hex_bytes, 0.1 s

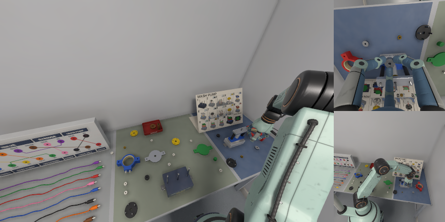R 523 557 414, 0 100 -1, -96 0 27, 20, tips 0 -17 146, 15 8 146, -16 10 146. Base. Camera 700, 0 64 77, 100 0 0

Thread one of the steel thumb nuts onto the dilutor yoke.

78B8B174D8147F55BFF79800800800800800800800800800800800800
